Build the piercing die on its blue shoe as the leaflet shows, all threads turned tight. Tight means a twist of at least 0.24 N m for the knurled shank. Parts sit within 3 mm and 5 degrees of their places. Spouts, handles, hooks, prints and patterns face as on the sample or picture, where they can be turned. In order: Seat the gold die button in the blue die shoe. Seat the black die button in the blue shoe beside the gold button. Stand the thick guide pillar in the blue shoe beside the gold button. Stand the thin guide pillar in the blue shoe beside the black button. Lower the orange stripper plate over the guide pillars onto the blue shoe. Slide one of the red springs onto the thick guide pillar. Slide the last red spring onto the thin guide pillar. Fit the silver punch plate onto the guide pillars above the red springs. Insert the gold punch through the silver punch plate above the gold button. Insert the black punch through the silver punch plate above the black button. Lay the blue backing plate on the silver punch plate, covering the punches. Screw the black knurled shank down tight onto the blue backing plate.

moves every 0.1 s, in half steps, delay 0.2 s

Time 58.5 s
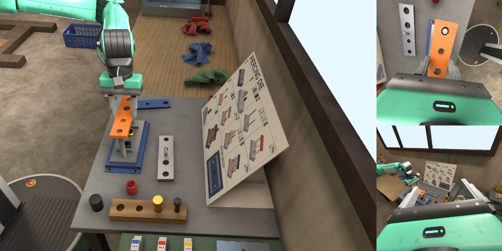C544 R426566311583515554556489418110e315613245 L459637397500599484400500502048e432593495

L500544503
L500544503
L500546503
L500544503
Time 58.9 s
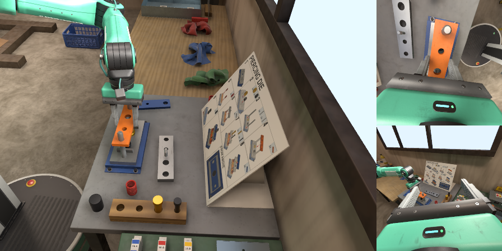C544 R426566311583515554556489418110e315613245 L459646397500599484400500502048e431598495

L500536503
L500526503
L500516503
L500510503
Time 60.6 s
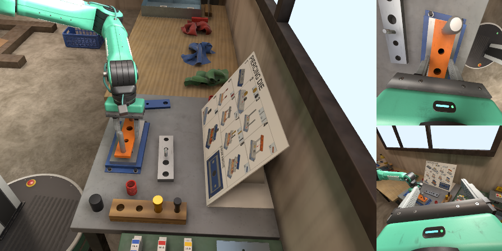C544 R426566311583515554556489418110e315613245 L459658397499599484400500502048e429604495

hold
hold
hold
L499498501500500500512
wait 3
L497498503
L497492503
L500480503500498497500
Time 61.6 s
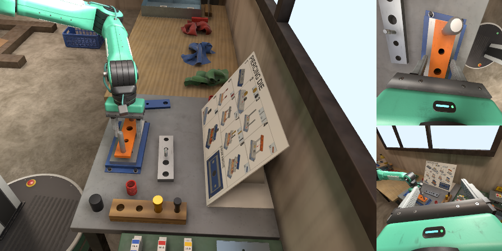C544 R426566311583515554556489418110e315613245 L459658397499599484400500502060e429603494

L504456507499496499500
L510434513497492500486
L527422527497484500500
L543424542496476499500
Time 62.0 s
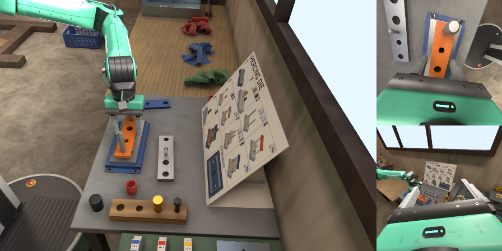C544 R426566311583515554556489418110e315613245 L459653398500599484400500500060e429601495

L556436554494472500500
L564452563494470500500
L571468567496470499500
L576482569494468497500
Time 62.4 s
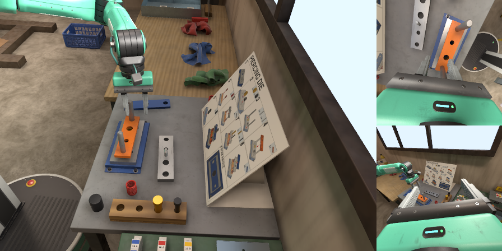C544 R426566311583515554556489418110e315613245 L468638406503598481401501484046e429594501

L576496569494468497500
L576506569494468497500
L574516570494466497500
L574522570494466497500
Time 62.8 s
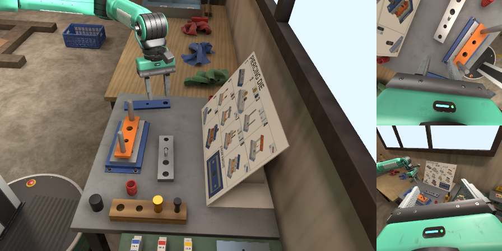C544 R426566311583515554556489418110e315613245 L485634420509597479408500461046e426592508

L576524569494466494500
L574524567494468494500
L573528569496468496500
L574530567496468496500
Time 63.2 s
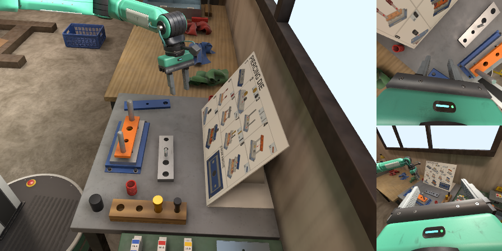C544 R426566311583515554556489418110e315613245 L502638435517596478421500439046e424593510

L573530566497470494500
L571530565497472494500
L562534557499478496500
L550540546499482496500
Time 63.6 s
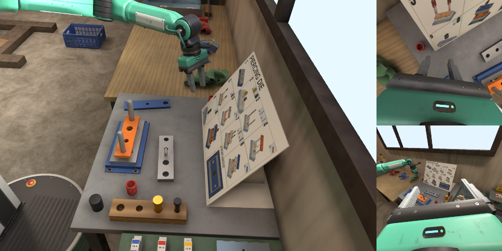C544 R426566311583515554556489418110e315613245 L518645450524595480437499422046e425595509

L532536530
L513528513
L503514503
hold
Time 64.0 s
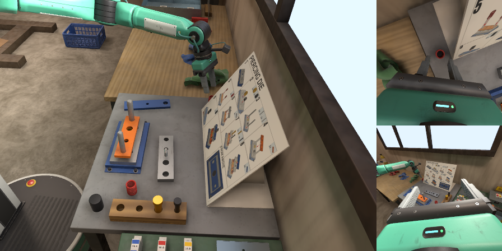C544 R426566311583515554556489418110e315613245 L530654460528594482448499415046e427597504

L497498500
hold
hold
hold
hold
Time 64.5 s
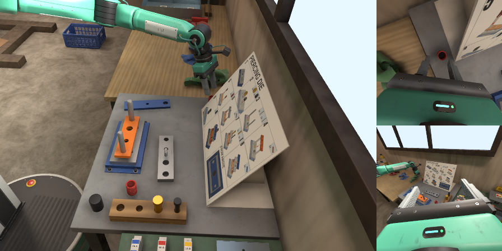C544 R426566311583515554556489418110e315613245 L530656461529594482448500415046e427598503

L499498499
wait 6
L500502494500498500500
L504508487
L507522485501500501500
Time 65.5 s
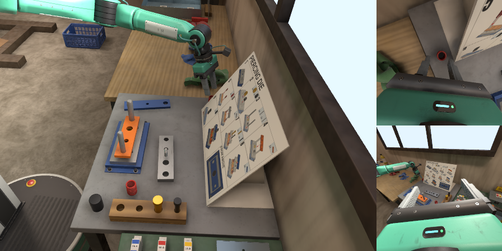C544 R426566311583515554556489418110e315613245 L530656460529594482448500415046e427598503

L507532487
L504532493
L500526500
L497518503
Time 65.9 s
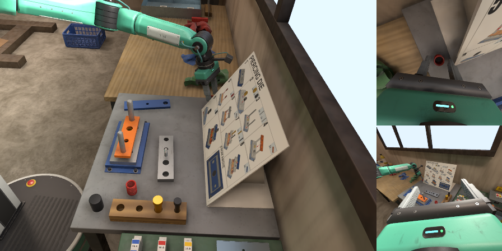C544 R426566311583515554556489418110e315613245 L532662457528595483448500414046e429599498

L496512501
L497506500
hold
hold
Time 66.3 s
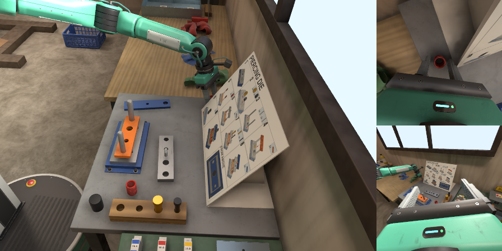C544 R426566311583515554556489418110e315613245 L532666457528594483448500414046e429601497

L499498501500500500460
L499498501500500500460
L497498500500500500461
hold
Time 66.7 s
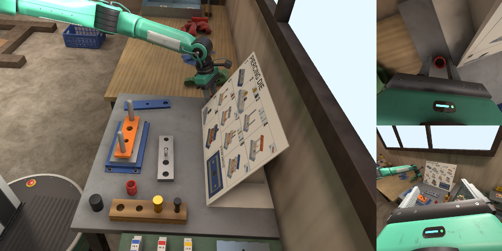C544 R426566311583515554556489418110e315613245 L532666457528595483448500414030e429601496

L497496503
L497486503
L496470499
L489444494
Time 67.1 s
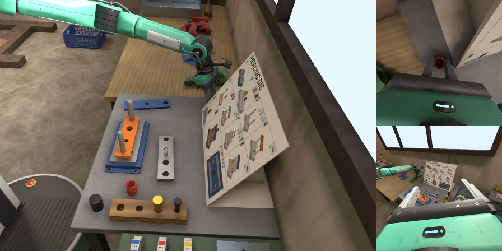C544 R426566311583515554556489418110e315613245 L532666457528595483448500414028e429601496

L480422491
L465410484
L452410474
L441416468
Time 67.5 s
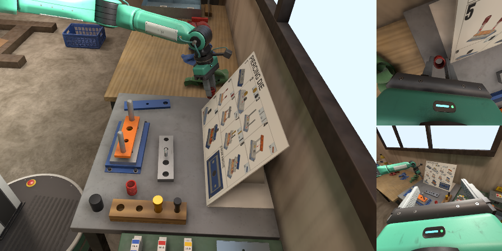C544 R426566311583515554556489418110e315613245 L530653456528594483448501414028e428597501

L431426464
L424434459
L420442455
L416454454
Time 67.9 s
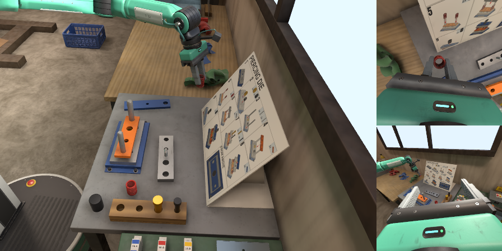C544 R426566311583515554556489418110e315613245 L516635448529594483449501414028e425592510

L413462451
L409470449
L407478448
L406486446
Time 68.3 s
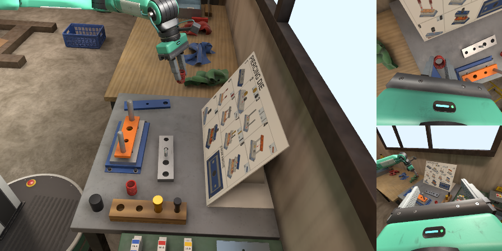C544 R426566311583515554556489418110e315613245 L498626438529594483449500414028e422589516

L406492446501500501500
L406496446
L407502448
L413514454
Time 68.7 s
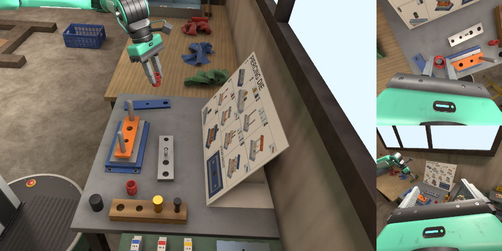C544 R426566311583515554556489418110e315613245 L478623426529594484449501414028e421589517

L427524459
L454526475
L477524491
L493514498
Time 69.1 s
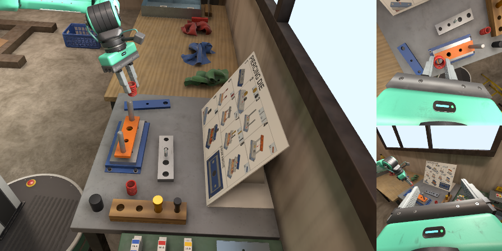C544 R426566311583515554556489418110e315613245 L461626416528594484449501414028e422593514

hold
hold
hold
hold
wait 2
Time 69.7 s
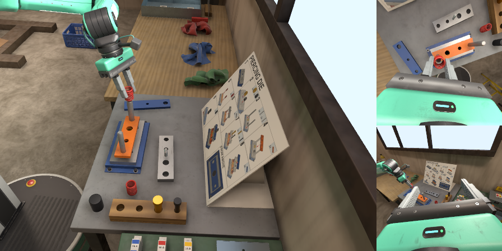C544 R426566311583515554556489418110e315613245 L460629416528595483448500414028e422595513

hold
L496504501499500499500
L494510503497500497500
L497512503
L497512503
L499518501
L499524501
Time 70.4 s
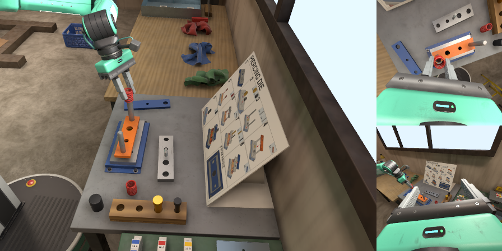C544 R426566311583515554556489418110e315613245 L459631416529594482449500414028e421596514

L499536501
L500548503
L500552503
L497552503
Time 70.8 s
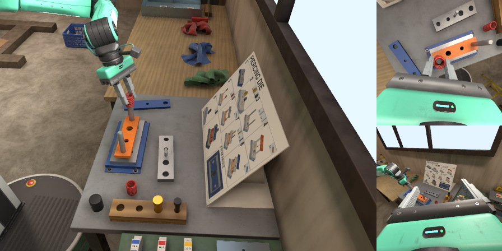C544 R426566311583515554556489418110e315613245 L459637416529594482448500414028e419599514

L497544503
L499534501e496508501
L499522501
L499512501
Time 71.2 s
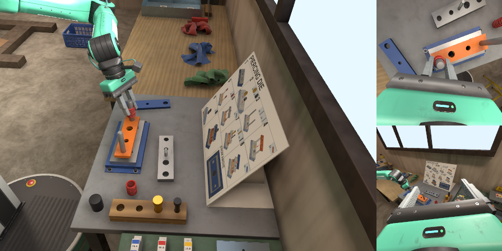C544 R426566311583515554556489418110e315613245 L459648416529594482448500414028e417604515

hold
L499500501
hold
hold
L499500501500500500514
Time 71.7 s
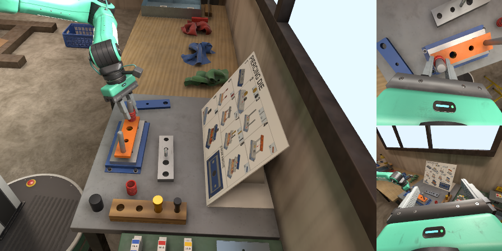C544 R426566311583515554556489418110e315613245 L459652416529594482448500414028e417604515

hold
hold
hold
L497492503
L497482503
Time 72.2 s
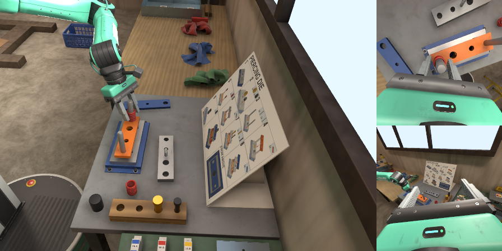C544 R426566311583515554556489418110e315613245 L460652416529594482448500414042e417604515

L499462501
L499440501
L499422493499496499504
L499416482499490499500
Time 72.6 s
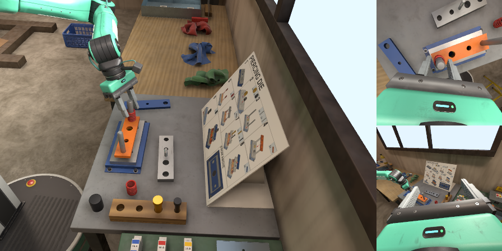C544 R426566311583515554556489418110e315613245 L459646416529594482448500414042e417603515

L505424462499486499500
L508444436500486497500
L511464417499484496500
L511480405499482496500
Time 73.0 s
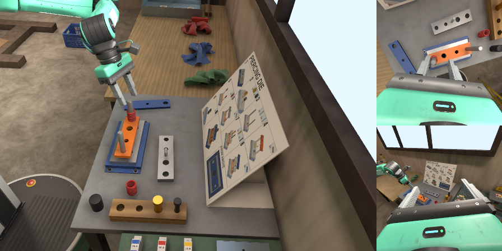C544 R426566311583515554556489418110e315613245 L460630410532593484455499411046e423597510

L511490403499482496500
L511500403497480494500
L511508403497480494500
L513514404497480494500
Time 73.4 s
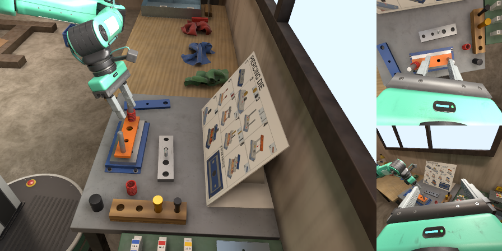C544 R426566311583515554556489418110e315613245 L463626391535593487466500406046e434597489

L512522407499480496500
L512534410499482496500
L511550420500482494500
L508570436500482494500
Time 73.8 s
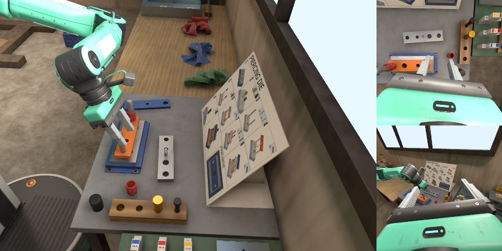C544 R426566311583515554556489418110e315613245 L466630370540591492481500402046e438598465

L505580459497484494500
L503582480499488496500
L502568493500492497500
L499546499
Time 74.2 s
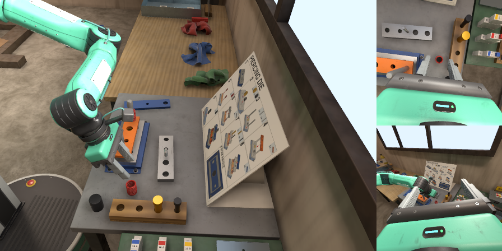C544 R426566311583515554556489418110e315613245 L468646354544590498496500400046e436604449

L497524503
L500508503
hold
hold
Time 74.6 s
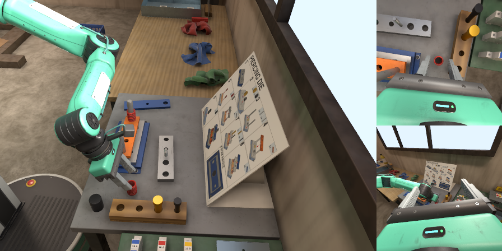C544 R426566311583515554556489418110e315613245 L469655353545589499498500400046e433609447

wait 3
L499498504
hold
L499498504
hold
hold
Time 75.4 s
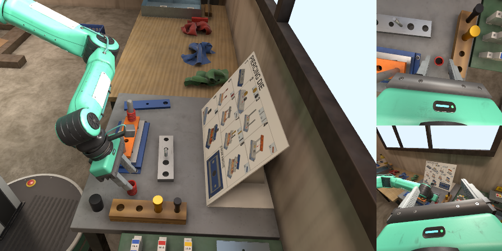C544 R426566311583515554556489418110e315613245 L469655354545589499498500400046e433609447

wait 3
L499508501497500500500
L499522499
L499532499
L499536499
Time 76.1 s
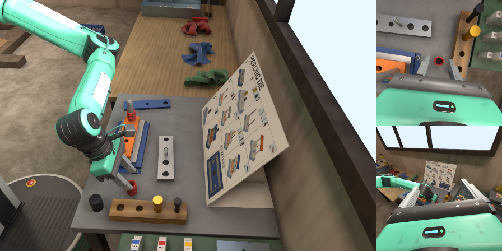C544 R426566311583515554556489418110e315613245 L469656354545589499498499400046e433610447

L499530501
L500518503
L499508504
hold
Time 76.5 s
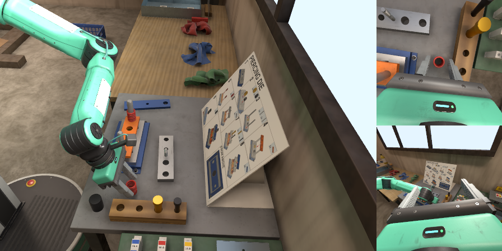C544 R426566311583515554556489418110e315613245 L469664353545589498498499400046e432613447

hold
L499498501500502500460
L499498501500502500460
L499498501500500500469
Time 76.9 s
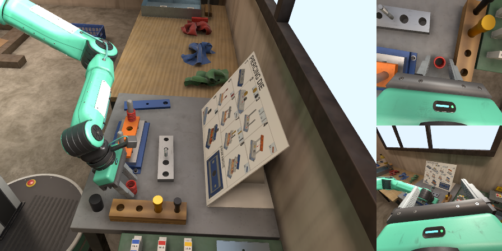C544 R426566311583515554556489418110e315613245 L469665353545589498498499400046e431613447

hold
L499496501
L497486503
L497472503
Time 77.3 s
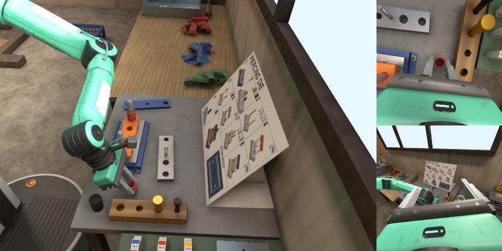C544 R426566311583515554556489418110e315613245 L469665353544590498497499400028e431613447

L497450506500502500500
L496428507500506500500
L493412513500508500500
L491404520500510500500
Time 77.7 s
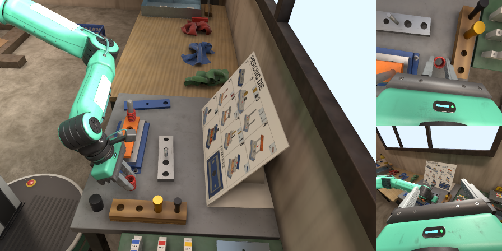C544 R426566311583515554556489418110e315613245 L469657354545590497496499400028e433611448

L491402528500512500500
L487406535500512500500
L481414546500510500500
L478424558499510501500
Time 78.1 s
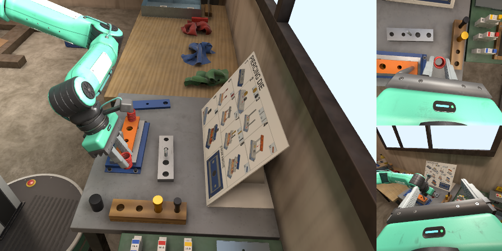C544 R426566311583515554556489418110e315613245 L467639357544589494489499401028e437602453

L474446570500510500500
L472470577500510500500
L477498565500508500500
L482520548501506501500
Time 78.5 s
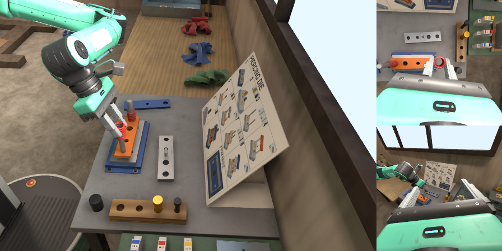C544 R426566311583515554556489418110e315613245 L462623371544589490480499402028e439596465

L490528527
L494524511
L496514504
hold
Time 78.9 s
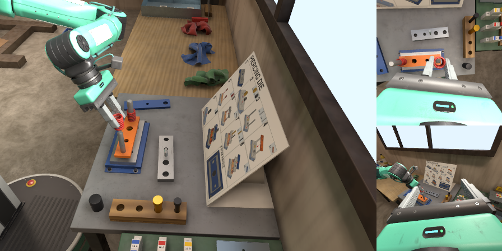C544 R426566311583515554556489418110e315613245 L459627380543590489476499403028e436598477

hold
hold
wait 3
L499506501
L499512501
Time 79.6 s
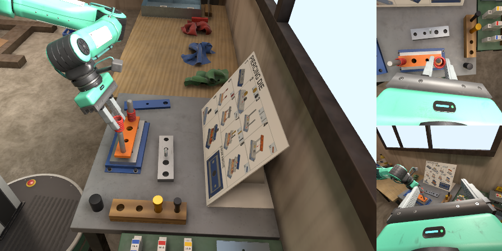C544 R426566311583515554556489418110e315613245 L459628380543590489477499403028e436599477

L499514501500500497500
L500514503
L500516503
L499520501
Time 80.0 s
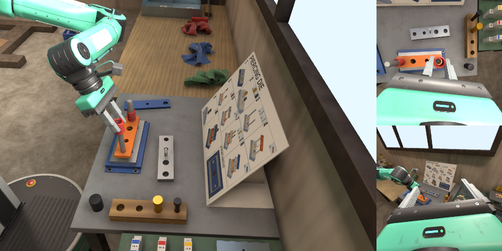C544 R426566311583515554556489418110e315613245 L459631380544589489477499403028e436600477

L497534503
L497548503
L499554501
L499552501
